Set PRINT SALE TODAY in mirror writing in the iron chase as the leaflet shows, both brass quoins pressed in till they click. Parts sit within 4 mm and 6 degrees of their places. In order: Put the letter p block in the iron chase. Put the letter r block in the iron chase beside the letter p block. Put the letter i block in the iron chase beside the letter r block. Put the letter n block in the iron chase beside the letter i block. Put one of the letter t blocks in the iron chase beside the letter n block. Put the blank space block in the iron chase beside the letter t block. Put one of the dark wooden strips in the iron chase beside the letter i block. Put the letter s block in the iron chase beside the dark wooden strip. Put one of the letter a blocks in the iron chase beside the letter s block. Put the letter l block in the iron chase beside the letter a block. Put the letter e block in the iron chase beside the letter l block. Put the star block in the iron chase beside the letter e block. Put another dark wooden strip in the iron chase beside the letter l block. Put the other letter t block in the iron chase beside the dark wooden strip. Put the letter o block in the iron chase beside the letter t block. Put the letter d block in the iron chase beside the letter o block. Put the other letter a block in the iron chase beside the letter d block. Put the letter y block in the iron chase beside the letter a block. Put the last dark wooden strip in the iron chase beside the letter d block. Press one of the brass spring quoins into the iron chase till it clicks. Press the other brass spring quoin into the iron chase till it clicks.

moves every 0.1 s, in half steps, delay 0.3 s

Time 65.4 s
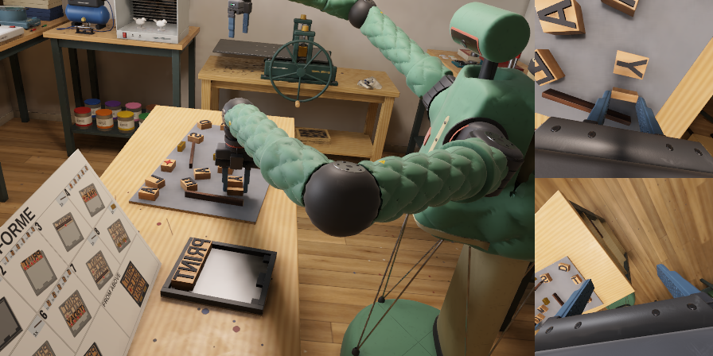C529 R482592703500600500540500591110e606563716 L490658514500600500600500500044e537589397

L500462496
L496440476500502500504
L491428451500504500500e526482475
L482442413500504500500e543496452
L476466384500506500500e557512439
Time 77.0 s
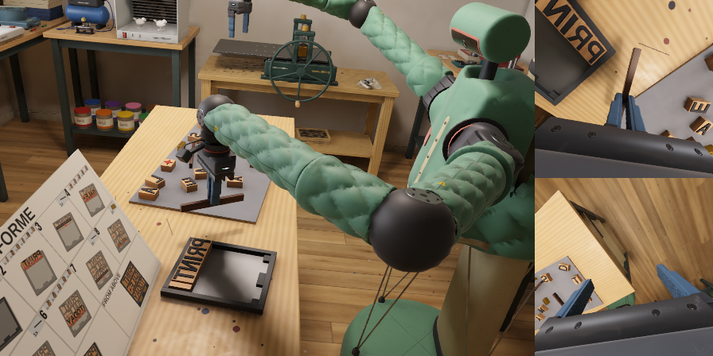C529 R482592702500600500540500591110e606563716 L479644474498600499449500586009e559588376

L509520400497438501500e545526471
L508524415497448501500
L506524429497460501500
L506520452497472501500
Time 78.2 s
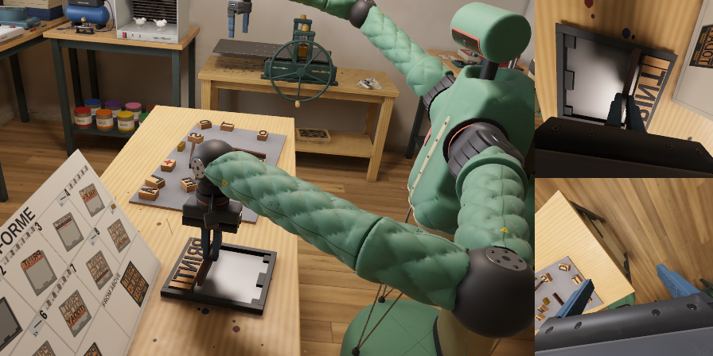C529 R482592702500600500540500592110e605563716 L481653435499600495402500518009e582599360

L503494504
hold
L501494503
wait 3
L504502502
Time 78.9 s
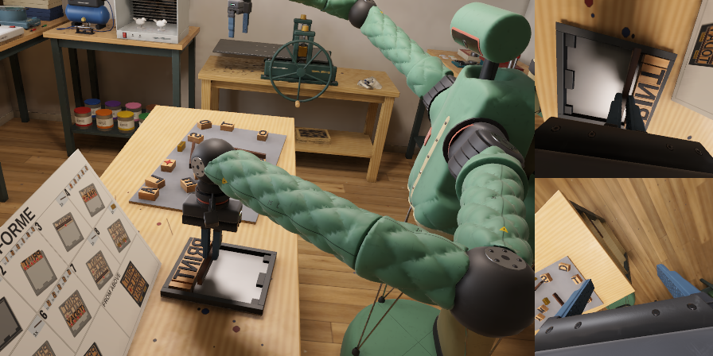C529 R482592702500600500540500591110e605563716 L481652435499600495402500518009e582599360

L504506502
L503508499499500502500
L503508499
L504508502
L504508502
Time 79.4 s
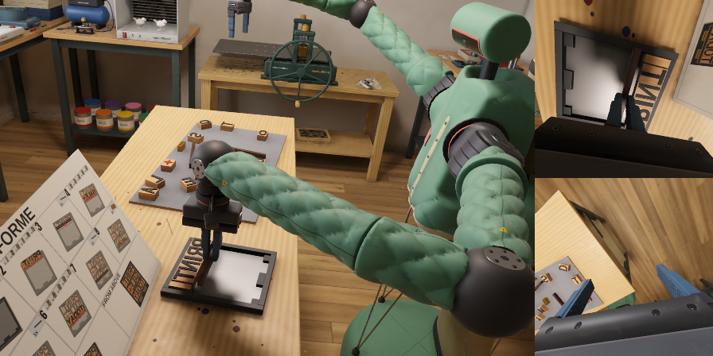C529 R482592702500600500540500591110e605563716 L481654435499600495402500518009e582599361

L502506501
L501504503
L502500505
L504498506
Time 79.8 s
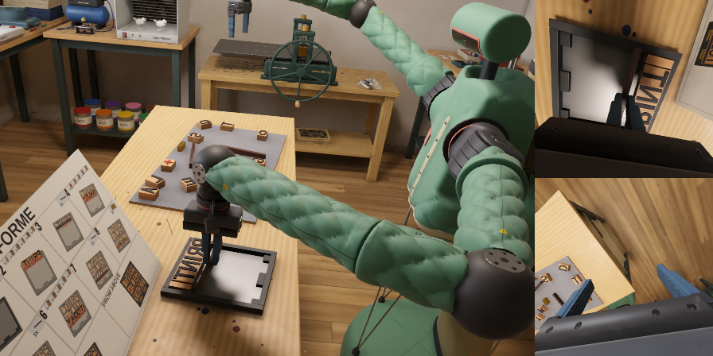C529 R482592702500600500540500591110e605563716 L481656435499600495402500518009e582600360

L504498506503500499500
L503498504
L503500504505500498500
L504500502507500499500
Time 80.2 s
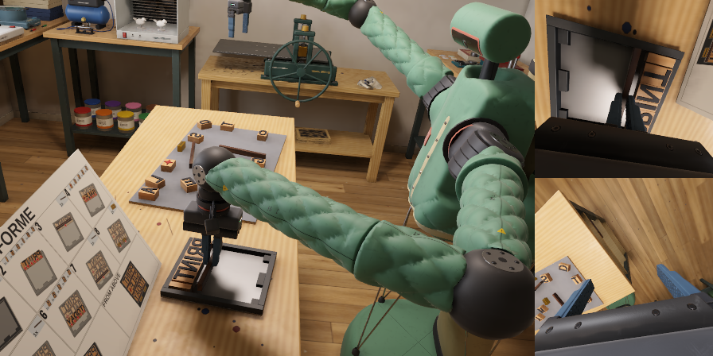C529 R482592702500600500540500591110e605563716 L481657436499600495402500518009e582600360

L504502502
L502506501504500500500
L502508501
L502508501
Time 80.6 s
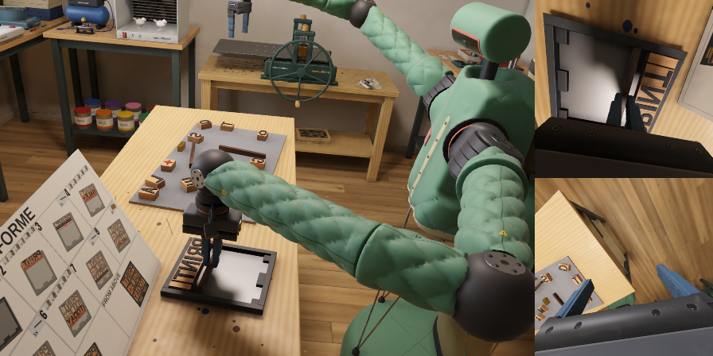C529 R481592702500600500540500592110e605563716 L481658436500600499402500518009e583600360

L502504501
L502502501
hold
hold
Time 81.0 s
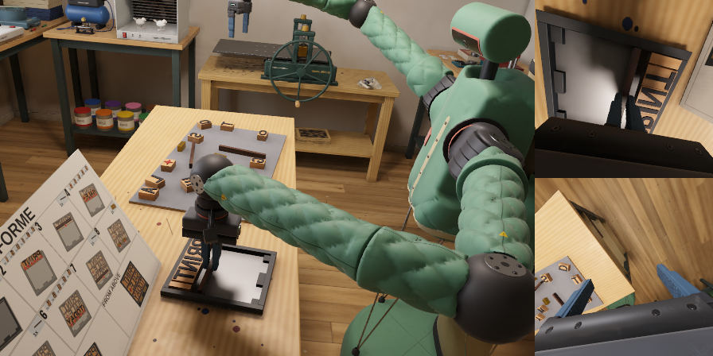C529 R482592702500600500540500591110e605563716 L481660436500600500402500518009e583601360

L502496501500500500505
hold
hold
hold
hold
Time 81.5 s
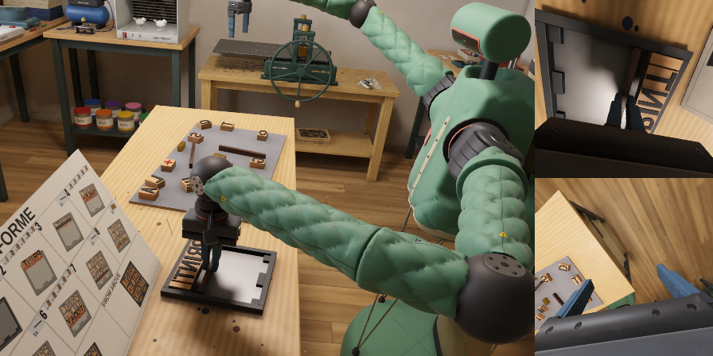C529 R482592702500600500540500591110e605563716 L481660436500600500402500518009e583601360

hold
L504488502
L504480502497502501500
L504478502
L504480500500500500500
L514486498
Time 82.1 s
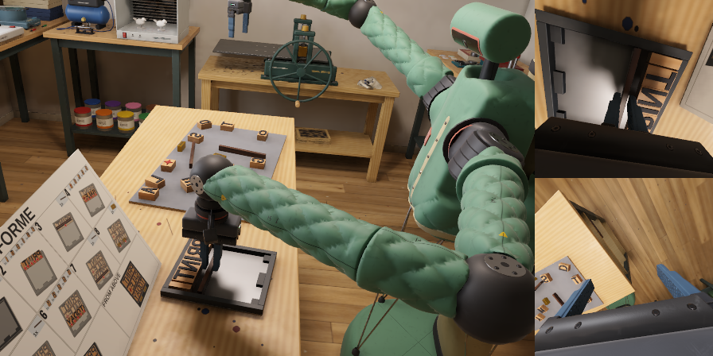C529 R482592702500600500540500591110e605563716 L481659436500600500402500518014e583601360

L522492495
L529498494
L529504494
L521512497
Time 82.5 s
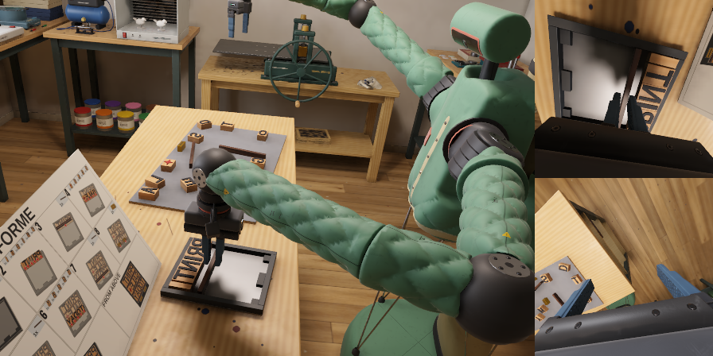C529 R482592702500600500540500592110e605563716 L483656435500600500402500518014e584601359

L512520499e494496504
L504522502
L499516502
L495508502
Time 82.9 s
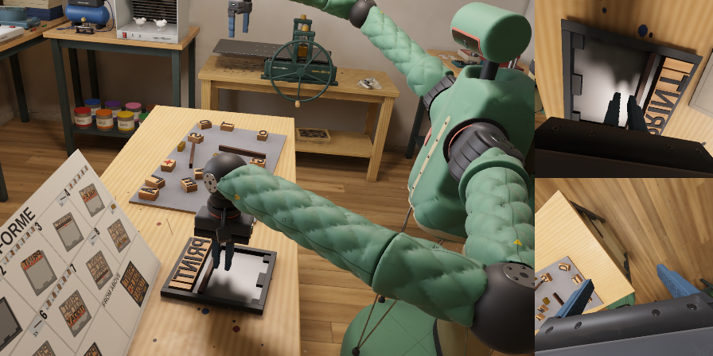C529 R482592702500600500540500591110e605563716 L488659434500600500402500518014e588603358

L489500504
L487498505
L487496505
L488496503
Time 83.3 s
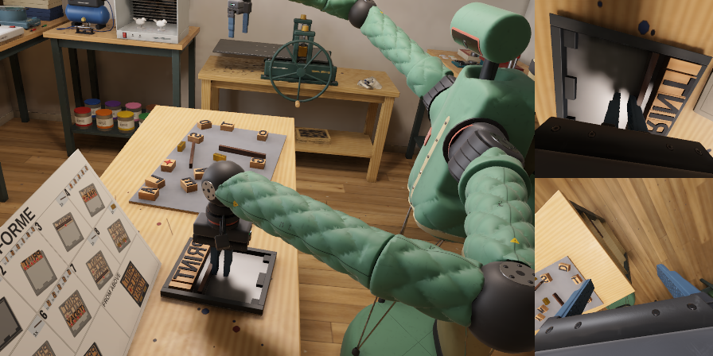C529 R482592702500600500540500591110e605563716 L486662434500600500402500518013e588603358

L492496503
L496498503
hold
L504496500
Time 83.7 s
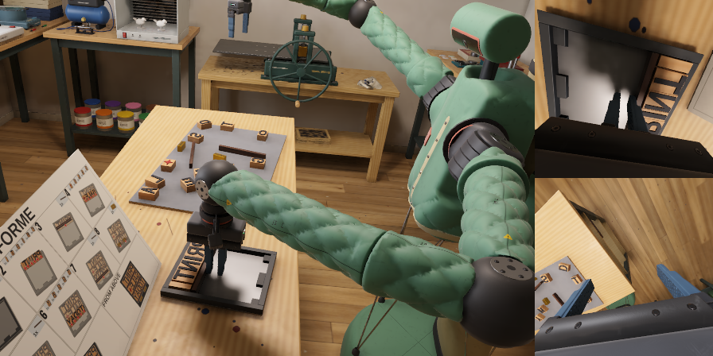C529 R482592702500600500540500591110e605563716 L483662435500600500402500518014e585602359

hold
L504496500
hold
hold
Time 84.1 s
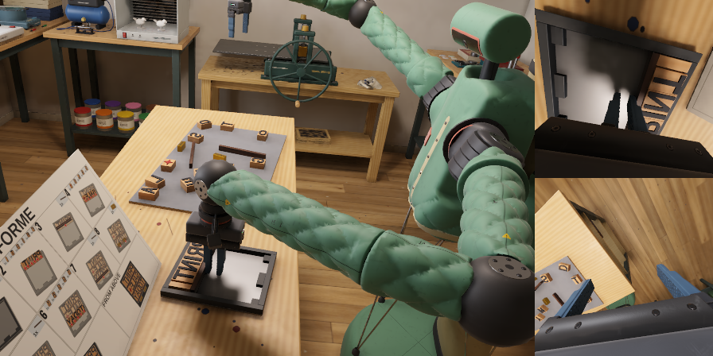C529 R482592702500600500540500591110e605563716 L483662435500600500402500518014e585602359

hold
L504478502
L503458504
L499430515500502500500
L497416534500502500540
L488428574500504500540e437460534
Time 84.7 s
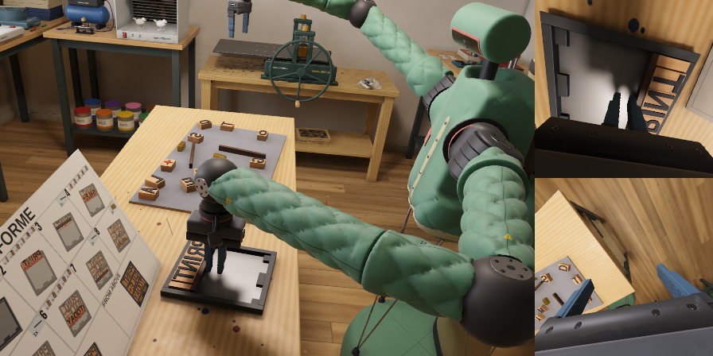C529 R482592702500600500540500591110e605563716 L483660435500600500402500518014e585602359

L481456611500504500540e414450549
L478480632498506499538e398448564
L478492632500506500500e400456569
L478496632500506500500
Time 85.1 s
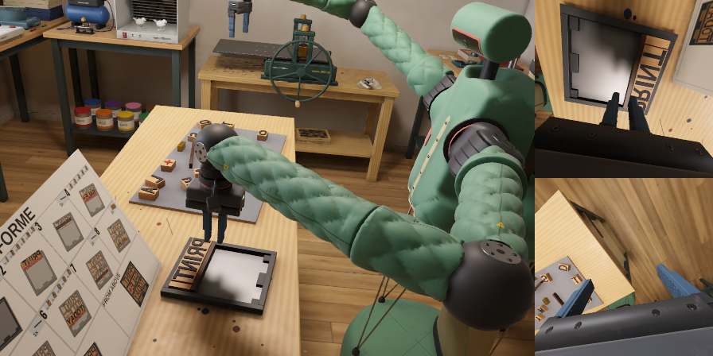C529 R482592702500600500540500591110e605563716 L482646446500600500402500521028e580597362

L479496634500506500500
L481496631500506500500
L477496634502506501500e403474595
L476496631502506501500e410472598
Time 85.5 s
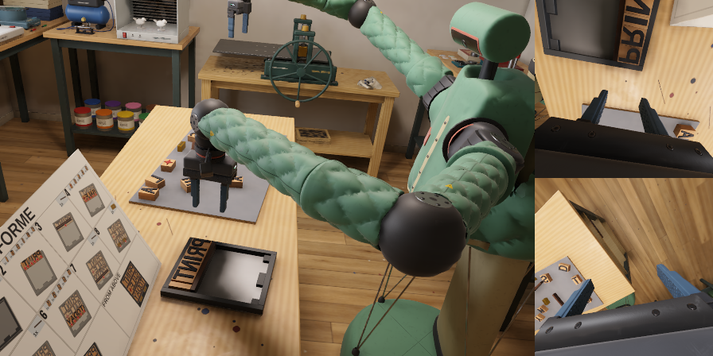C529 R481592702500600500540500592110e605563716 L476645473500600499403500525055e561588375

L479498630502506501500e414476603
L480498633502506501500e415482610
L477496629502506501500e421488613
L476496631502506501500e424490619
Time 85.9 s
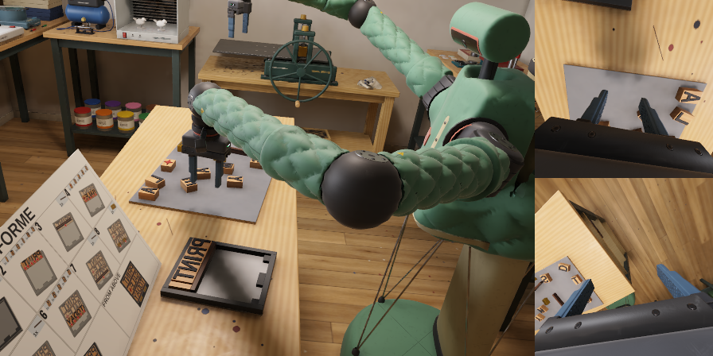C529 R482592703500600500540500591110e606563716 L471644501500600499404501529055e542581393

L478498632502506501500
L480498628499506502500
L477498629499506502500e440502629
L476496631502506501500e447502632
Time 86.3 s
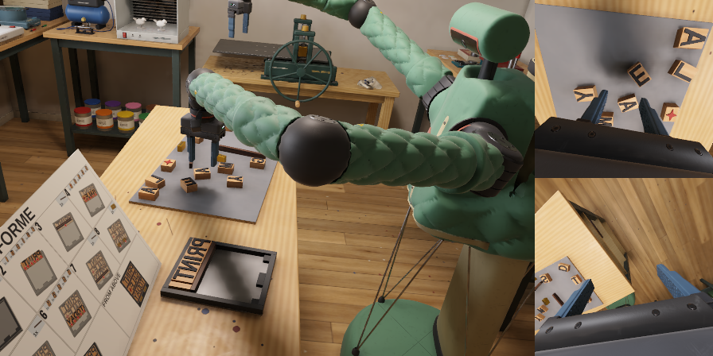C529 R482592703500600500540500591110e606563716 L466644529501600500406501533055e527577415

L476496631502506501500e454508631
L479498630502506501500e459514634
L479500625502506501500e466512639
L478508623
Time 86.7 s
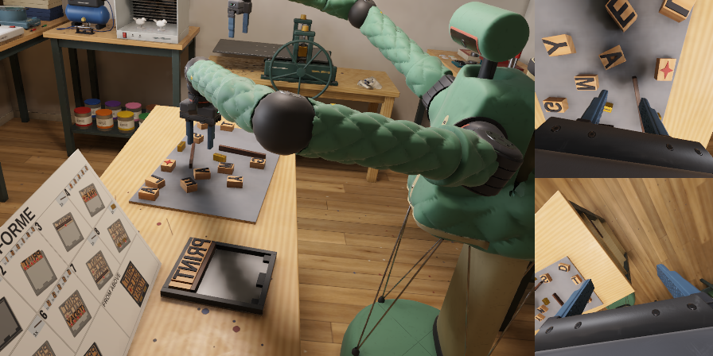C529 R482592703500600500540500591110e606563716 L461645557501600499407501537055e516576440

L479518616501504503500
L482524596501504503500
L487524576501504503500
L492520549e494524573
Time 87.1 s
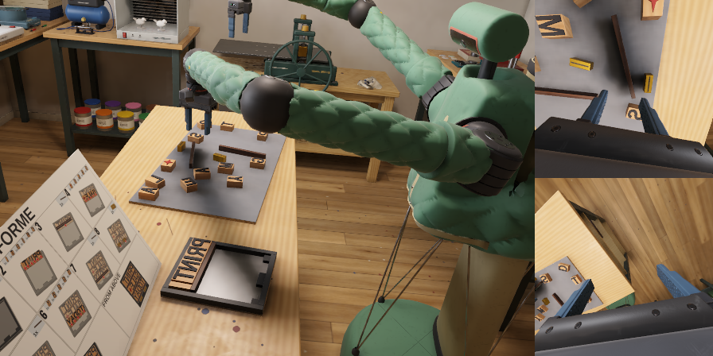C529 R482592703500600500540500591110e606563716 L456646585501600499408501540055e509577466

L495512529502502501500
L497504512
hold
hold
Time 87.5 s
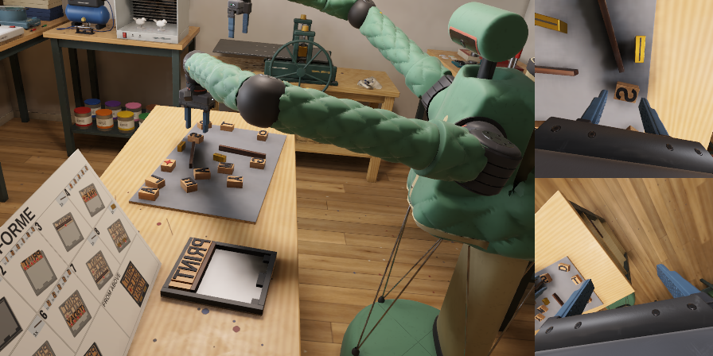C529 R482592703500600500540500592110e606563716 L454652600500600499409500542055e507581484

hold
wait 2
L501496494
hold
hold
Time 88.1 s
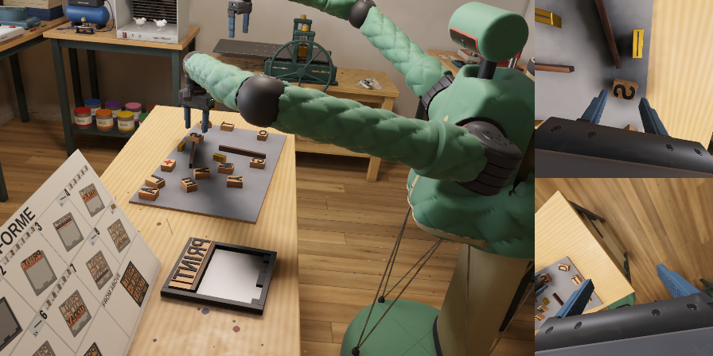C529 R482592703500600500540500591110e606563716 L453652601500600500410500543055e507582486

L502498496
hold
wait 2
L503498495
L501502494
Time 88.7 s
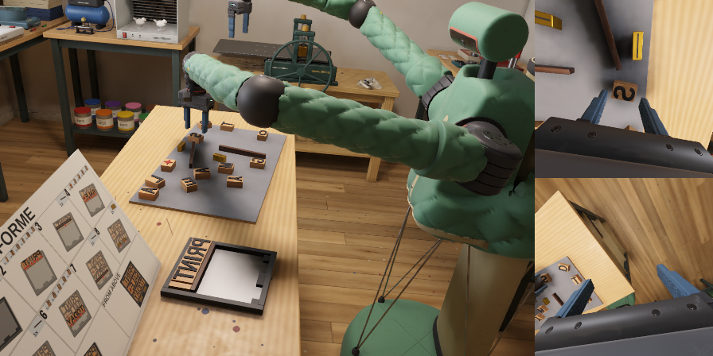C529 R482592703500600500540500591110e606563716 L453652600500600500410500543055e507582485

L501508494
L500512496
L502512496500498500500
L502510496
L504508497
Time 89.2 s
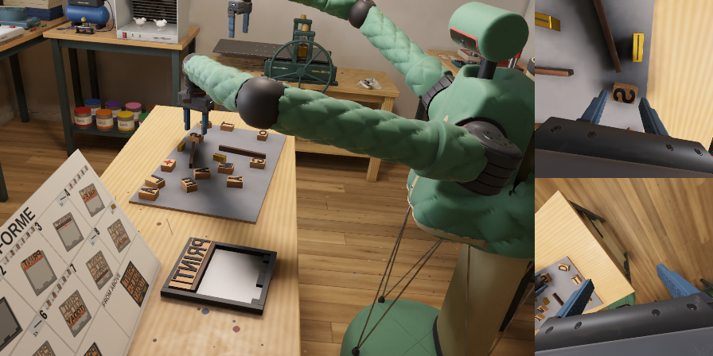C529 R482592703500600500540500591110e606563716 L453654599500600500410500543055e507582484

L502504496
L501500498
L501498498500500500483
hold
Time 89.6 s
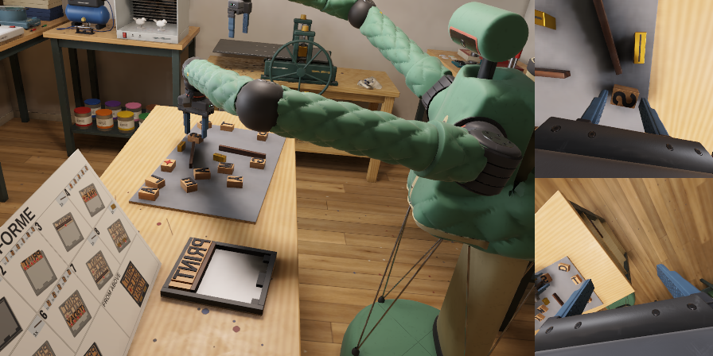C529 R482592703500600500540500591110e606563716 L453657599500600500409500542055e506584484

hold
hold
hold
hold
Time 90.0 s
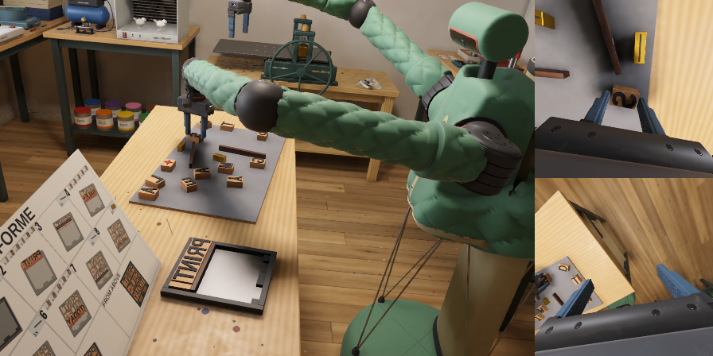C529 R482592703500600500540500591110e606563716 L453657599500600500409500542044e506584485

L501480498500500500493
L503460495500504500500
L509436473500518500504e504480491
L515426447500534500500e508472461
L523440411502548501500
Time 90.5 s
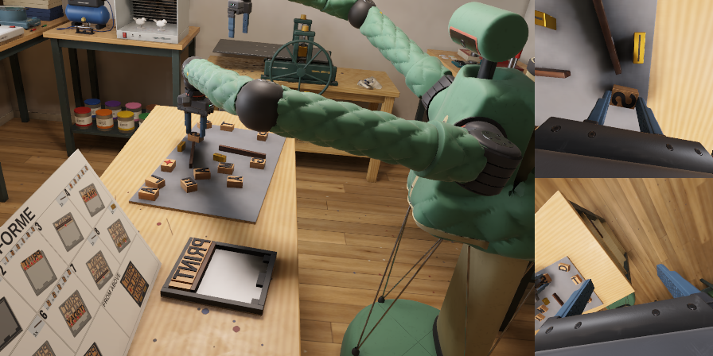C529 R482592703500600500540500591110e606563716 L453655599500600500409500542044e506584485

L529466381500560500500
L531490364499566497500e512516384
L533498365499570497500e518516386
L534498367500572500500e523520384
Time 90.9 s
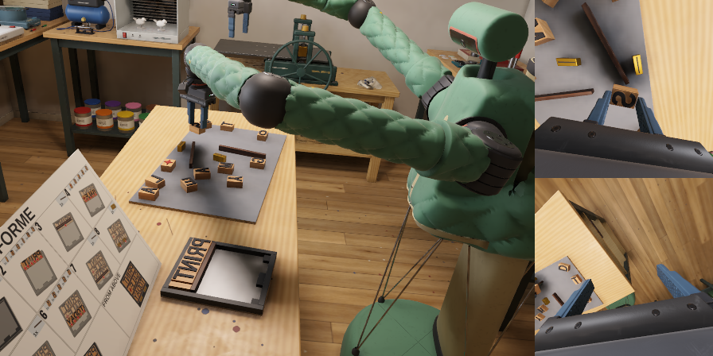C529 R482592703500600500540500592110e606562716 L456643586499600500424499565044e508577473

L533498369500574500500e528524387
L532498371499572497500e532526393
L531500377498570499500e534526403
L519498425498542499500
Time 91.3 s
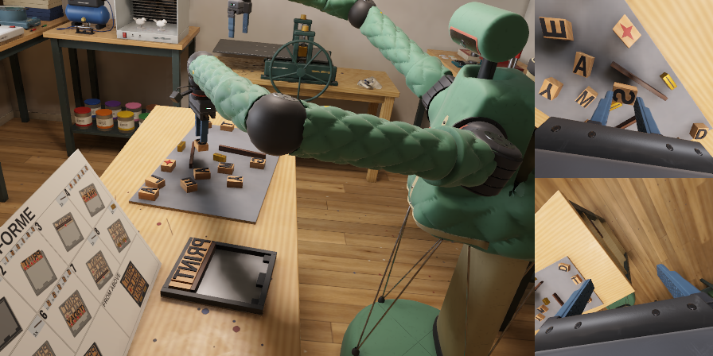C529 R482592703500600500540500591110e606563716 L463642559499600501465499594038e513579445

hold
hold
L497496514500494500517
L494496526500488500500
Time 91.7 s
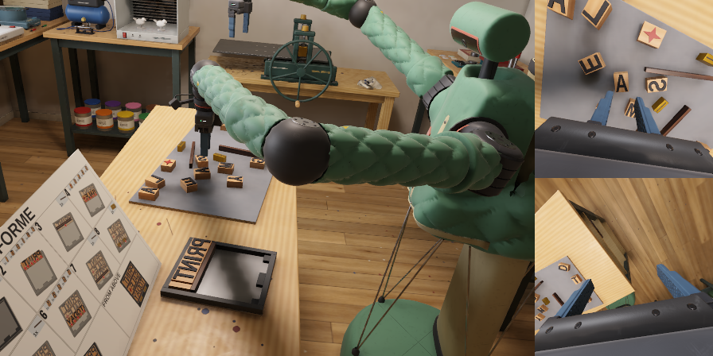C529 R482592703500600500540500591110e606563716 L467642539499600500504500600038e521582424

L490506548500476500500
L485522566500464500500
L485538566500464500500e465518576
L487544554500468500500e472516566
